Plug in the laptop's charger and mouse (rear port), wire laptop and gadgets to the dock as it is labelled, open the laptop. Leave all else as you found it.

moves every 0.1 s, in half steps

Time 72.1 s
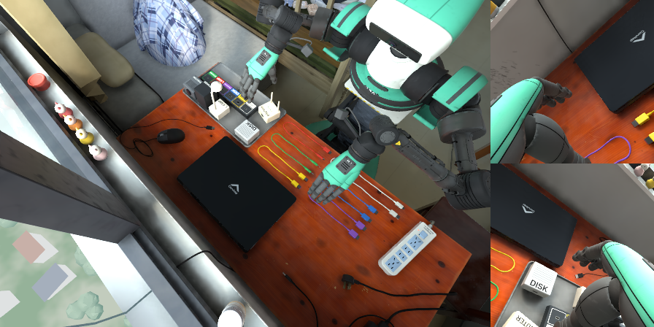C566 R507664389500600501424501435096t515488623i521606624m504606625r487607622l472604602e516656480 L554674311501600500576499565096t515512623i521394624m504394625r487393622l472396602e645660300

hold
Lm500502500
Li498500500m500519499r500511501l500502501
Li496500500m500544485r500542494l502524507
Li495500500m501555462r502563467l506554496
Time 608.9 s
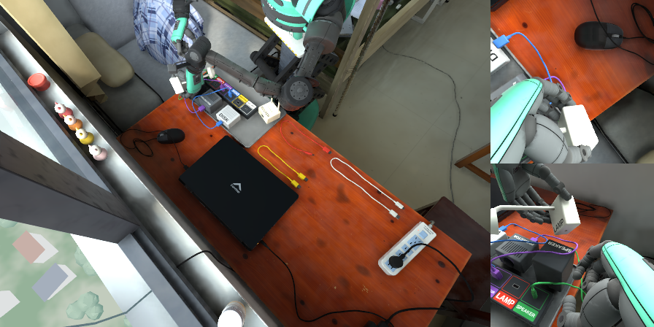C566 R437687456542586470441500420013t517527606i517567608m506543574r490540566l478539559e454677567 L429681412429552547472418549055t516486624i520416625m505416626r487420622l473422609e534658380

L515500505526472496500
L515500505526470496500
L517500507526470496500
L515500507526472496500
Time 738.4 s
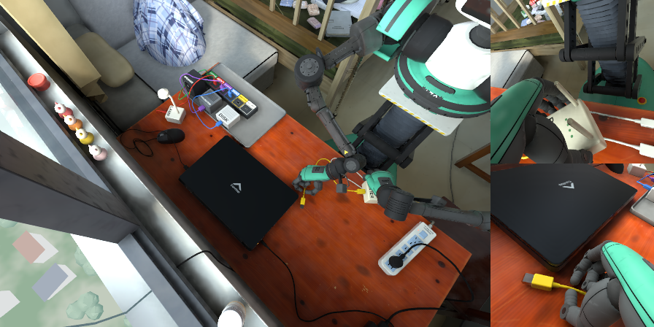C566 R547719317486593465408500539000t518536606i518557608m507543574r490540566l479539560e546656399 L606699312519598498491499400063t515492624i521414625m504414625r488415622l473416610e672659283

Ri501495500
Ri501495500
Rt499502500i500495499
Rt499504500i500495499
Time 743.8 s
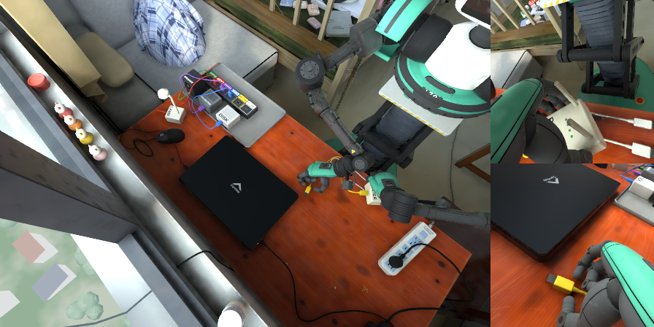C566 R552718320483593467412500547015t517526606i518568608m507544575r490540566l479539560e547658398 L608699311518598498491499400063t515492624i521414625m505414625r489415622l473416610e674659282

R497510497 L505498497
hold
hold
R499504502
R497506501
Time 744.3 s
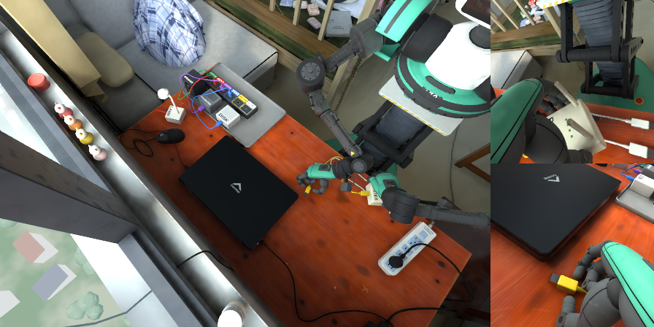C566 R552719319482593467412500547015t518526606i518568608m507544575r490540566l479539560e548658398 L609699311519598498491499400063t515492624i521414625m505414625r489415622l473416610e675659282

R497508501
R497510501i499500500
Rt499500501
R498510499502500501500
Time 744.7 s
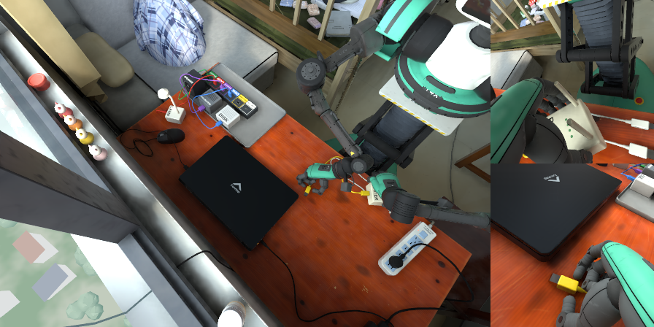C566 R552719319482593466412500547014t518527606i517567607m507544575r490540566l479539560e548658398 L609699311518598497491499400063t515492624i521414625m505414625r489415622l473416610e675659282

hold
R497510501
Rt500502502i500498501
R500506500501500498500t500504501i500496501
R500504500499498497500
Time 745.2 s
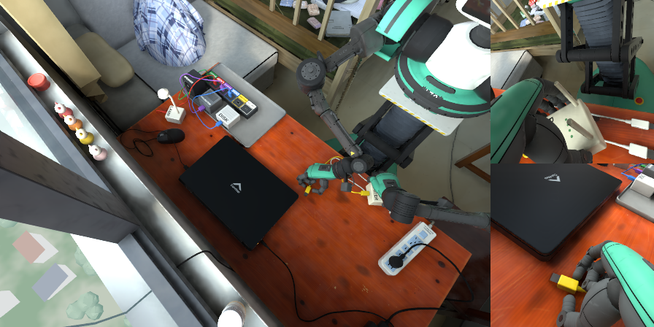C566 R552719319483593466412501547011t518529606i517565608m507544575r490540566l479539560e548658398 L609699311518598498491499400063t515492624i521414625m505414625r489415622l473416610e675659282

R500504500t500504500i501495500
Ri501495500
Ri501495500 Lt504440477r500509499l502503501
Rt499502500i500495500
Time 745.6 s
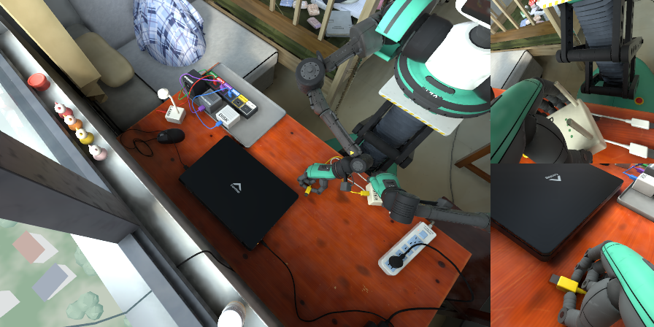C566 R552719319484593466411501546006t518532606i519560608m507544575r490540566l479539560e547658398 L609699311518598498491499400063t515492624i521414625m505414625r488415622l473415610e675659282

R500502500t500503500i500498500
R500502500501500498500t500506497i501494497m500500498r500500499l500500499 L500500500
Rt502513493i503487492m500500497r500500497l500500497
Rt502519489i504482488m500500497
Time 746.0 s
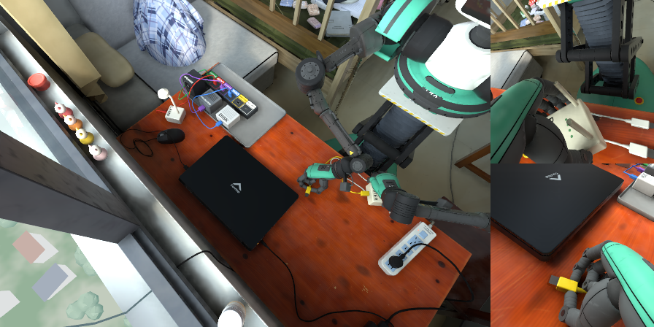C566 R552719319484593466411502546003t518533606i521559607m507544572r490540564l479539558e547658398 L609699311519598498491499400063t515492624i521414625m505414625r488415622l473415610e675659282

Rm500500497r500500497l501500497 L500498500
Rt502518490i501482489m500500497r500500497l501501497
Rt502519489i503481488m500500497
Rt502521488i504480487m500500497r500500497l500500498
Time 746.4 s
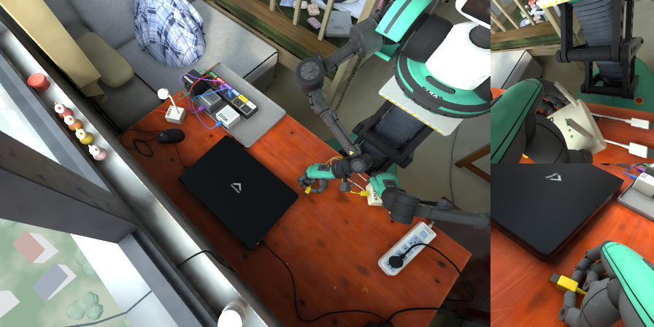C566 R552719319484593466411502546003t519533606i519559608m507544569r490540561l479540554e547658398 L609699311519598498491499400063t515492624i521414625m505414625r488415622l473415610e675659282

Rm500500497r500500497l500500498
Rt502521487m500500497l500500498
Rt503527480i506475480m500500497r500501498l500501498
Rt503529478i506473478m500500497
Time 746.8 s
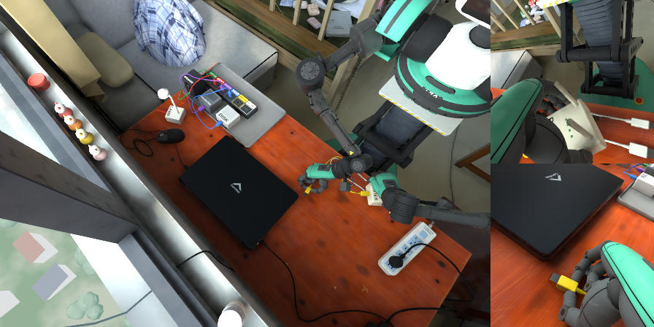C566 R552719319484593466411502546003t519533607i519559608m507544565r491541558l479540552e547658398 L609699311519598498491499400063t515492624i521414625m505414625r488415622l473415610e675659282

Rt504530477i507472477m500501498r499501498l500501499
Rr499501499l500501499
hold
hold
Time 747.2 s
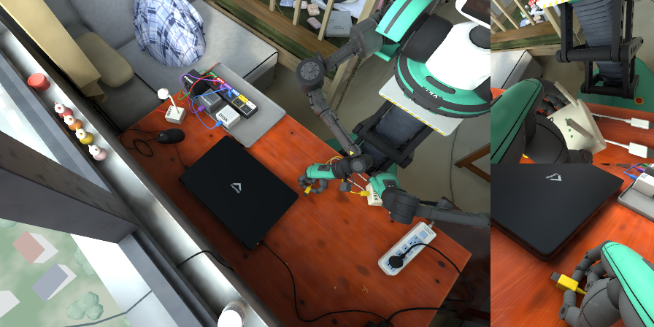C566 R552719319484593466411502546003t519534607i518559608m507545563r490542557l478541551e547658398 L609699311519598498491499400063t515492624i521414625m505414625r488415622l473415610e675659282

Rt503529477m500500499r500502499
hold
Lt505440477m500518496l501502500
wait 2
R501494503500496500500e495488503 L497492501500498500500
R499480504500488500500 L494480500500496500500
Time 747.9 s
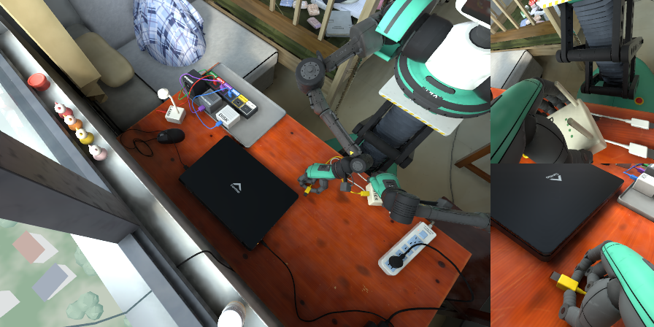C566 R552719319484593466411502546003t519534607i518559608m507545562r490543556l478541551e547658399 L609699311519598498491499400063t515492624i521414625m504414625r488415622l473415610e675659282

R496468507500478500500t502527479i506473479 L491472501500496500500
R495468511500470500500t502524483i506475483m500501499r500501499l500501499 L491472503500494500500
R494472513500466500500t501520486i505479486m500501498r500501498 L487470502500492500500
R494476513500464500500t500516489i504482489l500501499 L483468501500490500500
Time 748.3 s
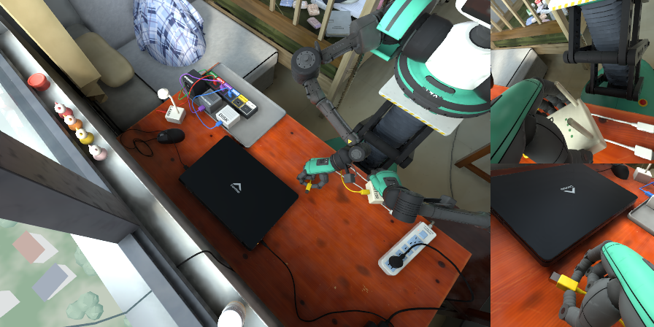C566 R551713321491593464404502527003t519534607i518559608m507546561r490544555l478542550e542653406 L606693311519598498496499400063t515492624i521414625m504414625r488415622l473415610e673657282

R495478511500464500500t499515491i503484491 L477468501500488500500
R495480511500464500500m500499501r499500500e483472549 L474468504500484500500
R494482513500464500500e484472552 L472468504499484502500
R495482511500462500500e488476553 L474470502499484502500
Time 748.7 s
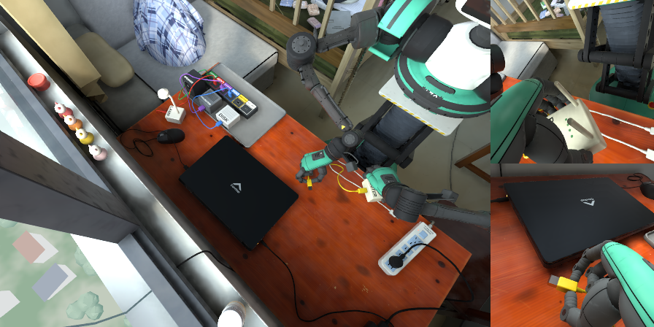C566 R550709323501593463400502501003t517534607i520559609m507545561r489544555l478543550e539647416 L601687311519598500506499400063t515492624i521414625m504414625r488415622l473415610e670655282

R495482511500462500500t502515491i502484490m500500501r500499501l500499501e492480554 L479474502500488500500
R495482511500464500500e494480553 L482478503500490500500
R492484512500464500500e497480551 L485484502500492500500
R493482510500464500500 L487486502500492500500
